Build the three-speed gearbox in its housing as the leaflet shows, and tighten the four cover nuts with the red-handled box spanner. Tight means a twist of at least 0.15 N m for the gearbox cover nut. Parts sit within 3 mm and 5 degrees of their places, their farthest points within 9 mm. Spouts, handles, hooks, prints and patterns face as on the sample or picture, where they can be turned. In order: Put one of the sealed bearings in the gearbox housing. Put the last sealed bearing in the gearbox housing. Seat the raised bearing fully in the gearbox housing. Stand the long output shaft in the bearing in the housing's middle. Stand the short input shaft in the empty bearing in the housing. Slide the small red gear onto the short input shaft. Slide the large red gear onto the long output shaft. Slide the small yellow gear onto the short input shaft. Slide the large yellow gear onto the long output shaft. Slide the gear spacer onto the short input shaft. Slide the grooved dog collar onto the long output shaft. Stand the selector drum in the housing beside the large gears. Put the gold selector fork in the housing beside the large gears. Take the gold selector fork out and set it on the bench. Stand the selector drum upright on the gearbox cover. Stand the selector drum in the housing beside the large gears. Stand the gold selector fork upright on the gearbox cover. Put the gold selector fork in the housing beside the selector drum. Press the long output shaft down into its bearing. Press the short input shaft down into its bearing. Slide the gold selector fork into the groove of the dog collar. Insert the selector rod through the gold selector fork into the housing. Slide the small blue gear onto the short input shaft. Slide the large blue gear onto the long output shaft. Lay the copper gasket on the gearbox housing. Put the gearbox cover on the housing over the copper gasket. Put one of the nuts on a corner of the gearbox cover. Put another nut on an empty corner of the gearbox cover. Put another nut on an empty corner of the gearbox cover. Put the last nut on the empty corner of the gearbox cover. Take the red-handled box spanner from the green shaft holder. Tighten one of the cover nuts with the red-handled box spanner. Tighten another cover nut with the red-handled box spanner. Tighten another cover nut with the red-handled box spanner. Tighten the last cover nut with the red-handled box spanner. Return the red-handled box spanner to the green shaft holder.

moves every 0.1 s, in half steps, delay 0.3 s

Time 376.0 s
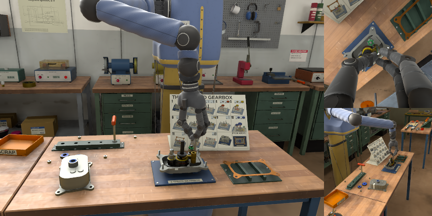C518 R535595462513599500579490440000t500489676i515512677m485504676e433478513

R502496503
hold
hold
hold
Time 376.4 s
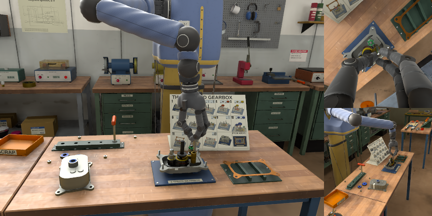C518 R535596462513599500579490440000t500489676i515512677m485504676e433478513

hold
hold
R502492503t500508497i500490497
R502488503
hold
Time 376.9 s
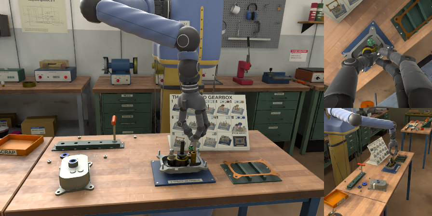C518 R535596462513599500579490440000t500489676i515512677m485504676e433478513

hold
hold
R502496503496500500500
R502494503491500504500
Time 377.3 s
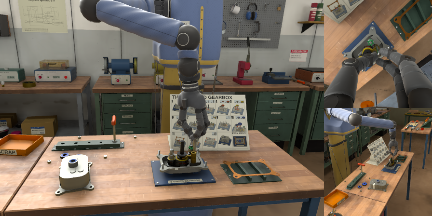C518 R535595462513599500579490440000t500490677i515513678m485504676e433478513

R502494503490500507500
R504494502490500507500
R505496504488500508500
R503496505490500507500
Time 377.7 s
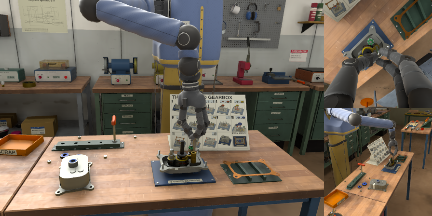C518 R535595462511599496580489441000t500490677i515513678m485504676e433477513

R502498503493500504500
hold
hold
hold
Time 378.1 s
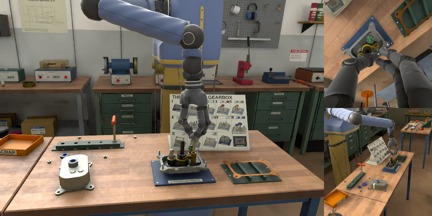C518 R535595462507599489580488441000t500490677i515513678m485504676e434476512

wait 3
R502498503502500499500
R504500502
R504502502503500501500
R505506504
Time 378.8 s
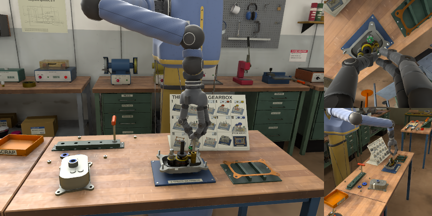C518 R535595462506599489580488442000t500490677i515513678m485504676e434476512

R505508504
R502510503
R501508502
R501508502
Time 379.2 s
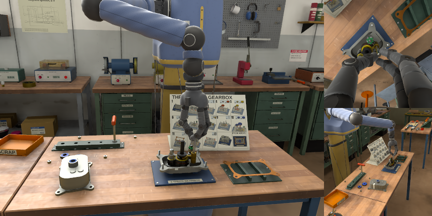C518 R535596462506599490580489441000t500490677i515513678m485504676e435477512

R501508502
R502504503
hold
hold
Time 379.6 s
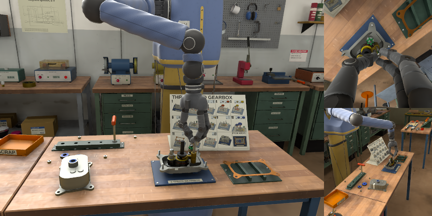C518 R535599462506599490580489441000t500490677i515513678m485504676e436478512

hold
R501506502
R501514502
R501516502
R502514503
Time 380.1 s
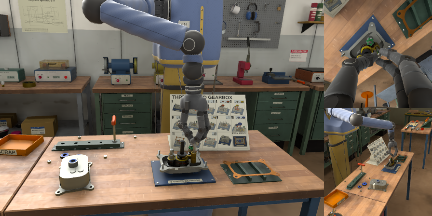C518 R535600463506599490580489441000t500490677i515513678m485504676e436479512

R502512506e500506500
R503510508
R501506509
R500504507
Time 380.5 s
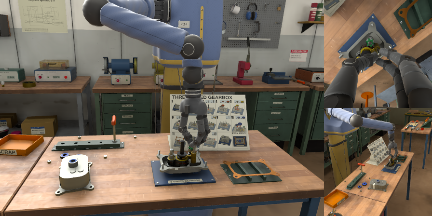C518 R535604463506599490580489441000t500490677i515513678m485504676e436481512

R500502507
R500500507
hold
hold
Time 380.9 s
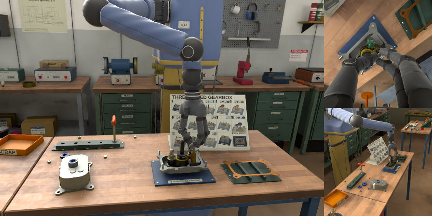C518 R535605464506599490580489441000t500490677i515513678m485504676e436482512

hold
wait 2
R502496503502512499500
R500496504501526497500
R500496504501542497500
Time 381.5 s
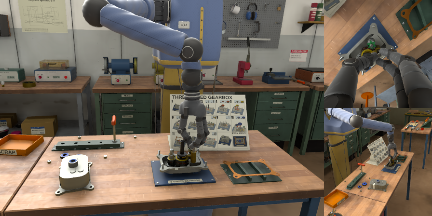C518 R535606464507599490580489441000t500490677i515513678m485504676e435482512

R502494506501558497500e499516503
R502494506501570494500
R501494509501576494500
R499498510501576494500e499524503
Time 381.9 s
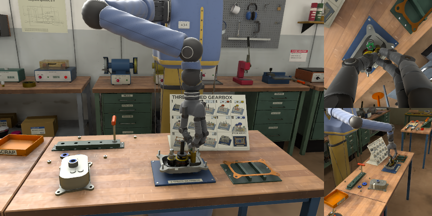C518 R535605464506599490564488424000t500490677i515513678m485504676e435484513

R502496506501568494500e503514501
R503498505502556496500
R503496505502542499500
R503496505503522501500
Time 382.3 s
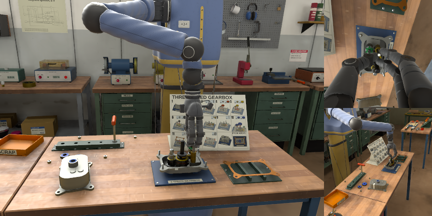C518 R534605466504599488514487402000t500490677i515513678m485504676e434488513

R504498502506506501500
R503500501506500501500
R501500502507500503500
R502498503507500503500e515490493
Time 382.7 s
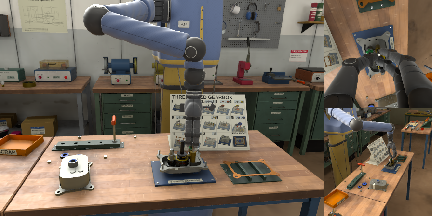C518 R535605466502599489488490401000t500490677i515513678m485504676e436490513

R503498501507500503500e516482492
R503496501507500503500e515480493
Re515482493
R502496503503500501500
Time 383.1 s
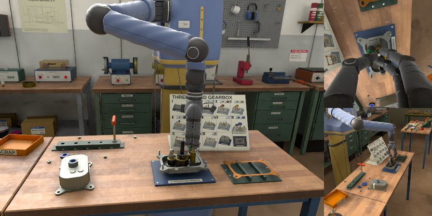C518 R535606466501600494488494401000t500490677i515513678m485504676e438490512

hold
R499498503
hold
hold
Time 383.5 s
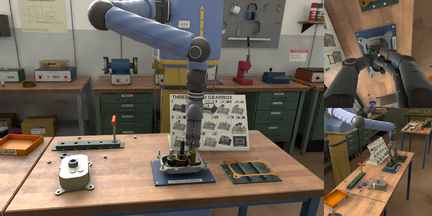C518 R535605466500600497488497401000t500490677i515513678m485504676e441486510

hold
R502496503500488500500
R501496502500474500500
R502498499500458500500
R502498499499444498500e499482498
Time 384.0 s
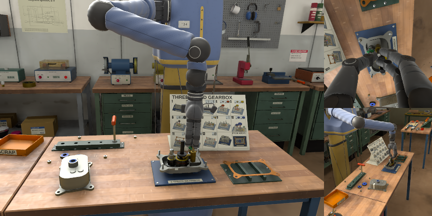C518 R535606466500600497488497401000t500490677i515513678m485504676e441486511

R503498498497432499500
R502496496497426499500
R503496498500428500500
R502496499500434500500e502484499
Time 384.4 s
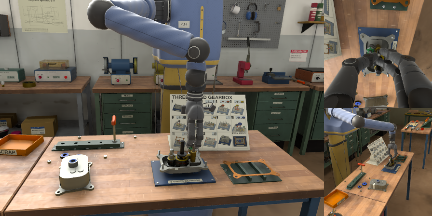C518 R535606466501600497518497402000t500490677i515513678m485504676e441483510

R504496500499446498500
R503496501499460498500
R501498502500480500500
hold
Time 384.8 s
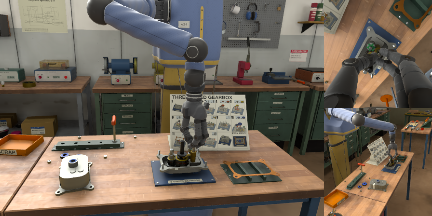C518 R535606464503600497565496424000t500490677i515513678m485504676e441479510

hold
R502498503498500501500
hold
R502496503500500500500
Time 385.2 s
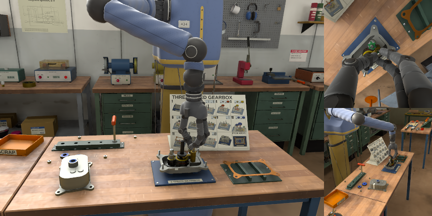C518 R535606464504600498578495438000t500490677i515513678m485504676e441478510

hold
R501498502
R501502502
R502506503
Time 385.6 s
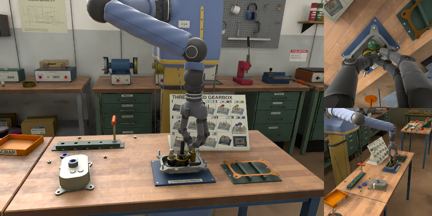C518 R535606464504600497578495438000t500490677i515513678m485504676e441478510

R502508503
R501508502
R501510502
R503508501
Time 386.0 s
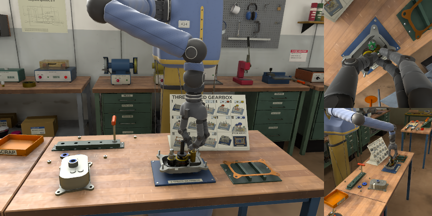C518 R535607464504600497578495438000t500490677i515513678m485504676e441479510

R504508502e508504497
R502508503
R502508503
R502496503
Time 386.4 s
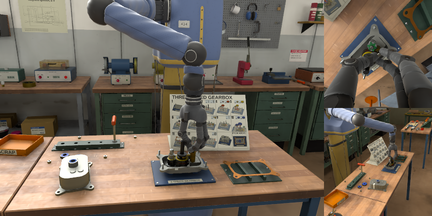C518 R535609464504600497578495438000t500490677i515513678m485504676e441480510

R500496504
hold
hold
hold
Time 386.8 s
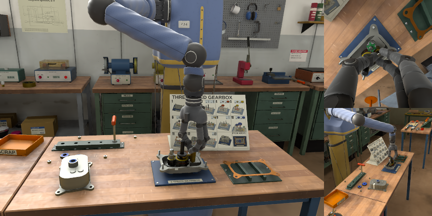C518 R535610464505600497578495438000t500490677i515513678m485504676e442480510

hold
Rt500504498i500494498
Rt500501500i500499500m500499500
Rt500499500i500501500m500502500
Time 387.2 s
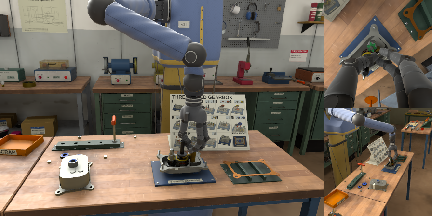C518 R535610464504600497578495438000t500490677i515513678m485504676e441480510

Rt500497500i500503500m500503500
Rt500496500i500504500m500505500
Rt500496499i500504499m500505500
Rt500496500i500502500m500505501
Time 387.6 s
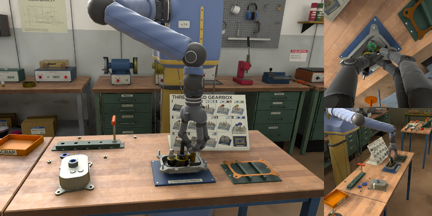C518 R535610464504600497578495438000t500489677i515513679m485504676e441480510

Rt500498500i500499500m500505502
Rm500505502
hold
Rm500503501
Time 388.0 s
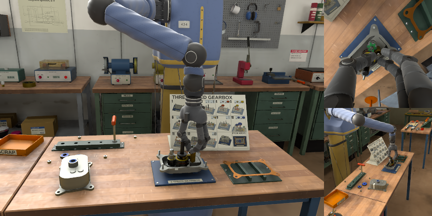C518 R535610464504600497578495438007t500484677i515518678m485510676e442480510

hold
R501494502
R501488502
R502482503
R502474503
R501466502
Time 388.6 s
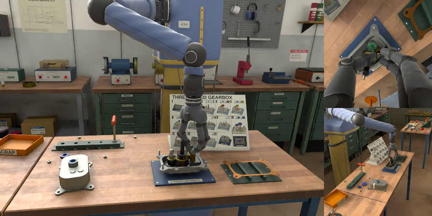C518 R535610464504600497578495438010t500483677i515516678m485515678e441480510

R503460501
R504462502
R504468502
R502480503
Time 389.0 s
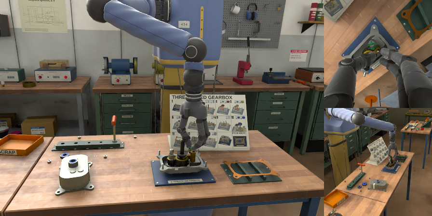C518 R535605464504600497578495438010t500483677i515516678m485515678e440477510

hold
hold
hold
hold
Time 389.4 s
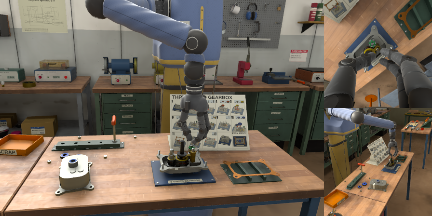C518 R535599464504600497578495438010t500483677i515516678m485515678e439474510

hold
R502490503
R502482503
hold
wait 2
